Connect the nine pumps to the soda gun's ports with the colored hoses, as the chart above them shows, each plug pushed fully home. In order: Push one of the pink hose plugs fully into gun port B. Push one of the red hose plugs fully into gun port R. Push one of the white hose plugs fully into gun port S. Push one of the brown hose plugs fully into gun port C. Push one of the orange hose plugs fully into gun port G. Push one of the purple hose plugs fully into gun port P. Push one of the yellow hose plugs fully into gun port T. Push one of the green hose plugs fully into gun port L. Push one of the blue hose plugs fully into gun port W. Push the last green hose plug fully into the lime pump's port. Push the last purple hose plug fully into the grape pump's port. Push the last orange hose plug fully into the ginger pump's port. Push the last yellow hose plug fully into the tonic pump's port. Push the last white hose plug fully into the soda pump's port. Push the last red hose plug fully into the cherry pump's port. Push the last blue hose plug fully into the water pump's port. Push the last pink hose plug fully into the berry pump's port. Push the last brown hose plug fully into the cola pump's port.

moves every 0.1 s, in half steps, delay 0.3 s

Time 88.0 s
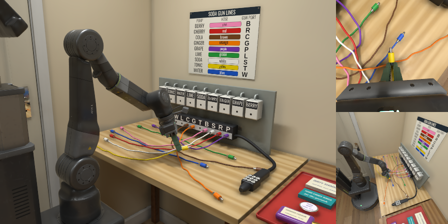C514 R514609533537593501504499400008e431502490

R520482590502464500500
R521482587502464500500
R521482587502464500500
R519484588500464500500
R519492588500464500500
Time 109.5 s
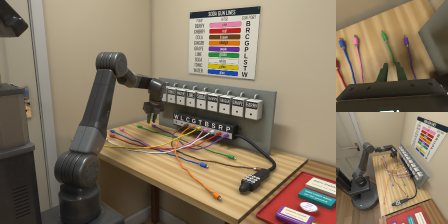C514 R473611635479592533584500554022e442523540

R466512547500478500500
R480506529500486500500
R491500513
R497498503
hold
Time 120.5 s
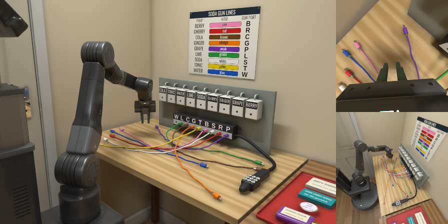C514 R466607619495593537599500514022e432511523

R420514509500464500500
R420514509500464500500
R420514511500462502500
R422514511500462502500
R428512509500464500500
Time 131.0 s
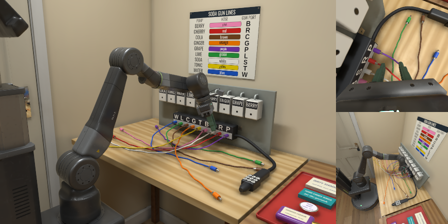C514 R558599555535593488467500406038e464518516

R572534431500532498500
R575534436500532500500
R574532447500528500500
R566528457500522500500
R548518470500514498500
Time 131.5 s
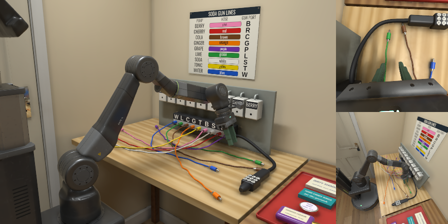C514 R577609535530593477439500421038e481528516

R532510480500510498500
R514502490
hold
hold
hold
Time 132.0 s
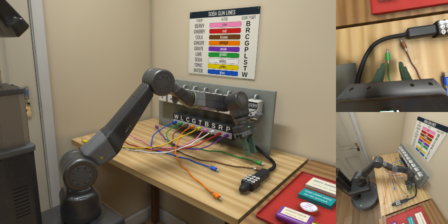C514 R591615526525593473426500432038e491537515

hold
hold
R496498501
R497498503
hold
hold
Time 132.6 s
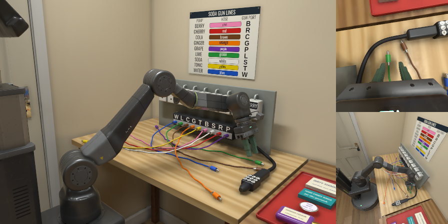C514 R591615526526593473427500432038e491537515

hold
R503510503500502500488
R506522509500502500480
R507532511
R506530509500502500500
R503526503
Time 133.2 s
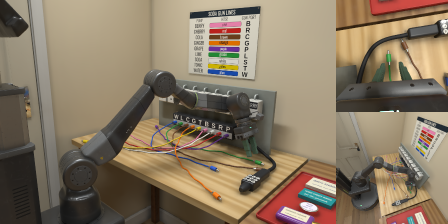C514 R592618528525593473426500433027e493539517

R500520502
R498508500
hold
hold
R498498499500500500482
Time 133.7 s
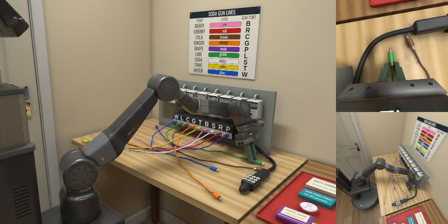C514 R593624529525593472425500433018e495542518

hold
hold
hold
hold
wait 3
R490480494500494500500
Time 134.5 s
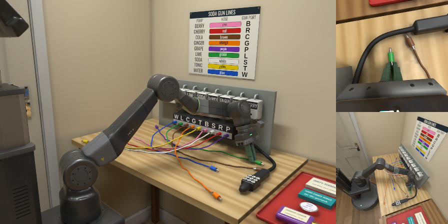C514 R593624529525593472425500433008e495542518

R481460490500488500500
R463442501500478500500
R447442519500468500500
R435448538500464500500
R430458552500464500500
R428464559500462500500
R426464559500462502500
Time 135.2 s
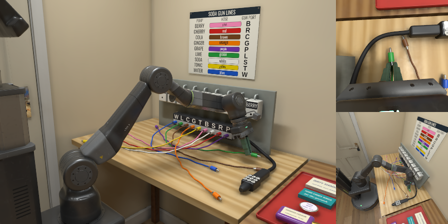C514 R585613531530593478440500420008e482529515

R425464557500462502500
R427464557500462500500
R427464557500462500500
R427464557500462502500
R427462557502462501500
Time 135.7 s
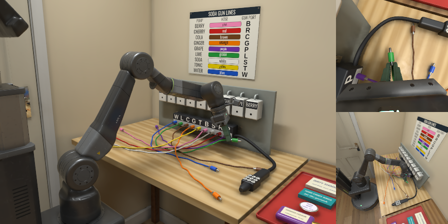C514 R566603546536593489471500404008e465517514

R425464557502460500500
R425464557500460500500
R425464557500462500500
R425464557500462502500
R425464557500462502500
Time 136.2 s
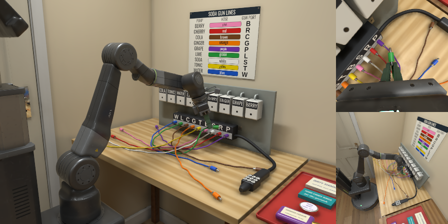C514 R546594562538593503508500400008e451511510

R425464557500462500500
R425464557500462500500
R430464558500462502500
R439468560500462502500
R463474567502464500500
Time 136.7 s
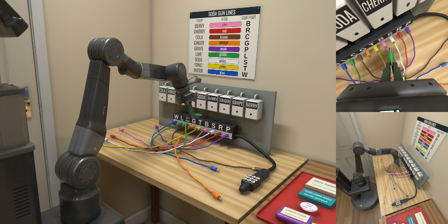C514 R526584579534593515543499410008e441507508

R488482569502470500500
R505492556500478502500
R511498538500486502500
R511498518
hold
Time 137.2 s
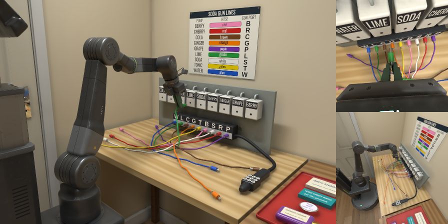C514 R517578596527593526569500427008e441509514

hold
hold
hold
hold
hold
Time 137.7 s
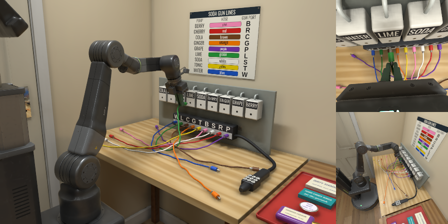C514 R518578600526593527572500430008e443510516

R499498496
hold
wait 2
R508500508
R519500518500498500500
R519500520
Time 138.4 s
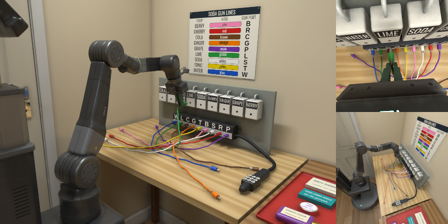C514 R518578600526593527572500430008e443510516

R514498517
R514496513
R514498513501500498500
R516500517
R518500522503500497500
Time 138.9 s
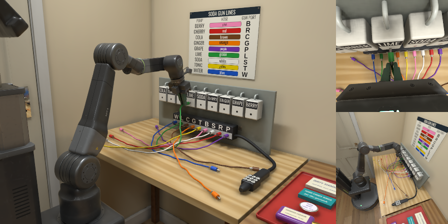C514 R523578604525593526572500431008e446513521

R523500525
R526502529507500494500
R523502527
hold
hold
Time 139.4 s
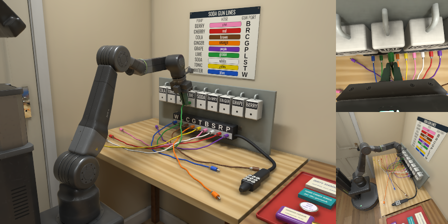C514 R525578606525594525572500431008e449515524

hold
R514500513507500494500
R508500506505500495500
R502500501
R500500498503500497514
hold
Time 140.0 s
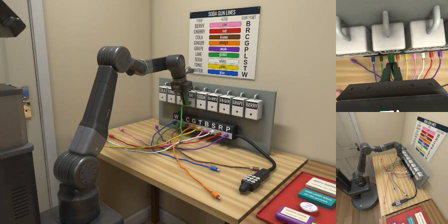C514 R525578607525593526572500431008e449515524

hold
hold
R498498499500500500500
hold
hold
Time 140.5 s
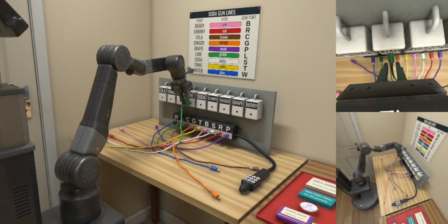C514 R525578607526593527572500431022e448514523

hold
hold
R491484488500496500500
R479466480502490500511
R462450487502482500500
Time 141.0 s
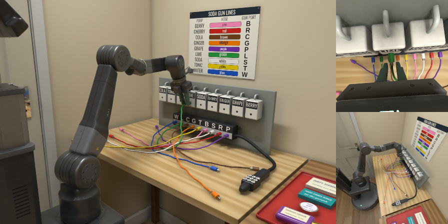C514 R525578607526593527572500431022e448514523

R447452503501474498516
R440484531501468498500
R439522554502464500500
R439550564504464499500
R439558564504464499500
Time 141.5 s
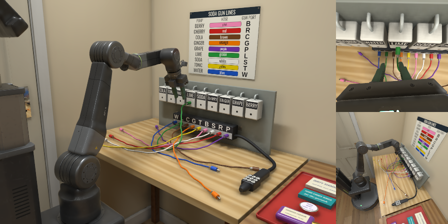C514 R514569607522592533584499446038e442511517

R437560563504462499500
R437562563504462499500
R439564560504464499500
R442566559504464501500
R445574554504464501500
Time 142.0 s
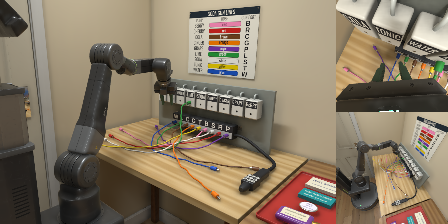C514 R498585625510591540598499478038e441514526

R452580547504466501500
R461580536504472501500
R473574525504478501500
R483556514502484500500
R489536507502490500500
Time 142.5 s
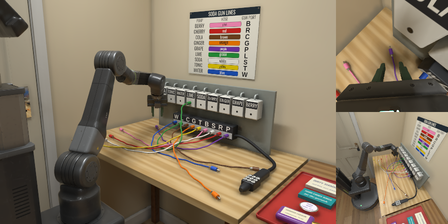C514 R484606640496590544600500509038e442522538

R494518501
R498504499500498500500
hold
hold
R510508506500506502490
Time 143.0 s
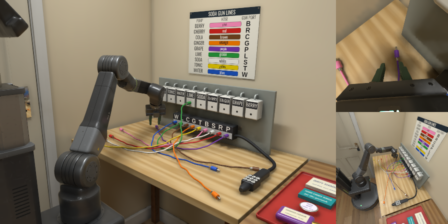C514 R482615642492589545598499518038e443525542

R518518514500510502482
R519528518500510500500
R516528515500508500500
R510528508
R504520501502502500500
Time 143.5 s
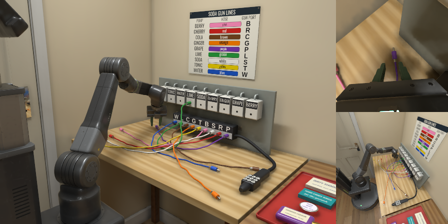C514 R484619645494589545599500513020e445528546

R500510498
hold
hold
R501498498500500500480
hold
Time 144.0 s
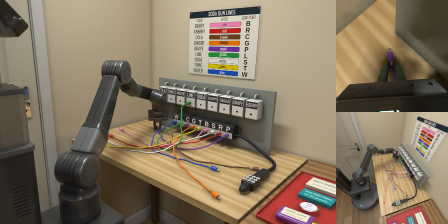C514 R486624646495589545599500511020e445530548

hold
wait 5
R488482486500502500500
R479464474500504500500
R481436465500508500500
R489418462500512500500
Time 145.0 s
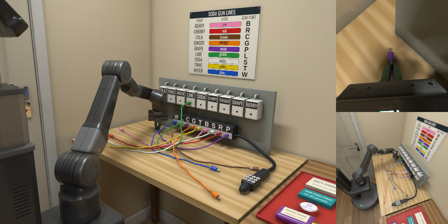C514 R486624646495589545599500510007e445529547

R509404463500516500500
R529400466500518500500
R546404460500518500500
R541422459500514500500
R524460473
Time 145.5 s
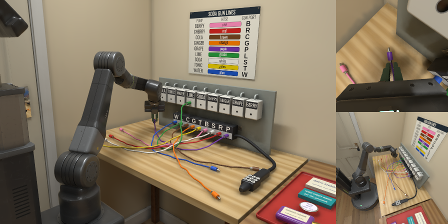C514 R484604637500589546600500500000e440518534

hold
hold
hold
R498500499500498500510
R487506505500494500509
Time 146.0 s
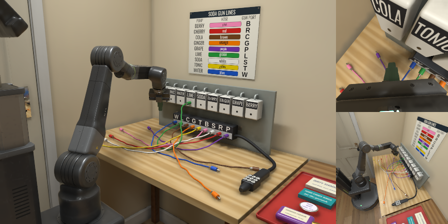C514 R491591631504589545600500492000e440515529

R475516514498488500518
R462530522496480499500
R455542525494472499514
R456552523494470499500
R464558519494468499500
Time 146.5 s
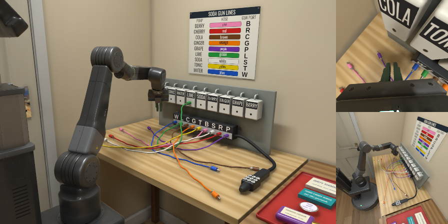C514 R487594634501590544600500498008e440517532

R470560513496470499500
R478556510496472499500
R485544506496478499500
R488530503498484499500
R494512499
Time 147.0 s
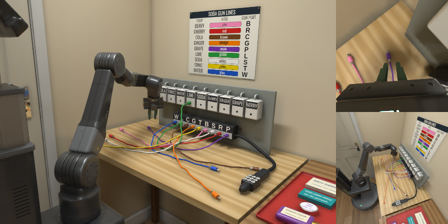C514 R477609640490592538597500526022e441524541

R500502498
hold
hold
R500498498
hold
